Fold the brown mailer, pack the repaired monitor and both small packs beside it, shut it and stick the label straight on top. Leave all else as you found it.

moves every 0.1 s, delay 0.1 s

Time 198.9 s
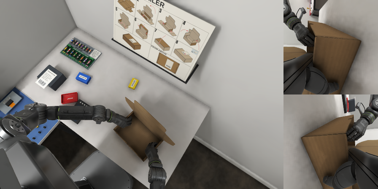C568 R521770279545579541430502572008t513529604i517550605m503550605r489549603l477549592e511707176 L481770320543579544431498572008t513473605i518452606m503452605r489453603l477454592e376714314

Rt500498500i500502500m500503500r500503500l500503500 Lt500502500i499498500m500498500r500498500l500498500
R499499500t500496500i500504500m500504500r500504500l500505500 Lt500504500i500496500m500496500r500496500l500496500
Rt500491500i500509500m500509500r500510499l499510500 Lt500508500i500489499m500490500r501491499l500486499
Rt500486500i500514500m500513500r500514499l500512501 Lt500513500i500485500m500488500r501487499l500481499
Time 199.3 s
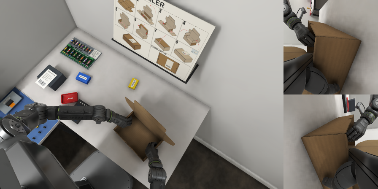C568 R521770279545579541431502572017t513525604i517554605m503555605r489554603l477555592e511707176 L481770320543579544431498572016t513477605i518448606m503447605r489449603l477448592e376714314

Rt500484500i500515500m500514500l500513500 Lt500516500i500483500m500485500r500484500l500483500
Rm500510500r500510500l501510500 Lt500511500m500488500l500489500
Rt500493500r500506500l500507499 Lm500492500r500491500l500495500
Rl500505500 Ll500496500
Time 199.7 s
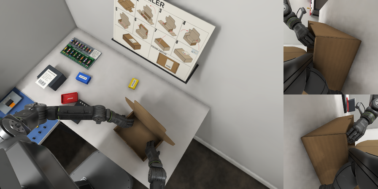C568 R520770279545579541431502572046t512510604i517569606m503569605r489568602l477569592e511707176 L481770320543579544431498572047t512491605i518431606m503432605r489433603l477431592e376714314

hold
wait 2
Ri500501500m500501500r500501500 L499499499i500499500m500499500r500499500
R500485500500505504500t500494500i500506500m500506500r500507500l500504499 L500482498499493498500t500506500i500493500m500493500r500493500l500495499
R500466500499512511500t500488500i500512500m500512500r500512500l500508498 L500458498497483497500t500511500i500488500m500488500r500488500l500490497
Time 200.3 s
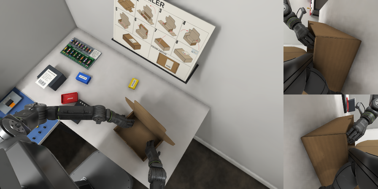C568 R520770279545579541431502572048t513509604i517570606m503570605r489570602l477572592e510707176 L481770320543579544430498572049t512492605i518430606m503430605r490430602l477428592e376715313

R500450497499518516500t500486500i500514500m500514500r500514500l500510497 L494440504496474495500t500511500i500489500m500489500l500491497
R501443492499521519500i500509500l500508497 L483434512495468494500e484514455
R502447480499523520500i500504500l499505498 L468445524495466494500e478510455
R504455467499523521500 L455462535495465494500r500499500
